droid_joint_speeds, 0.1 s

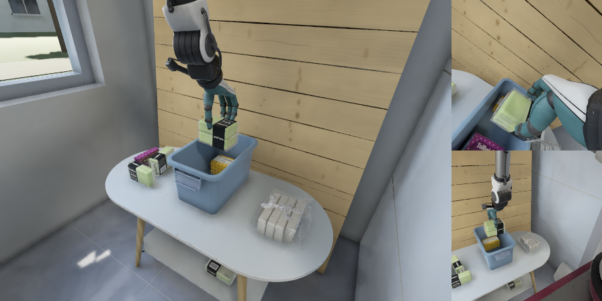R joints -5 62 -4 101 -3 -20 7, 928 -68 650, 0 0 -100, 100 -1 0, 62, tips 15 10 125, 21 87 125, 4 87 125, -12 87 122. Camera 403 -403 901, 75 43 -49, 51 -86 3

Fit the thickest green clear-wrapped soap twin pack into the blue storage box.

[-0.07, 0.09, -0.02, -0.13, 0.06, 0.04, 0.01, 0.51, 0.000, 0.000, 0.000, 0.000, 0.000, 0.000, 0.000, 0.000, 0.000, 0.000, 0.000, 0.000]
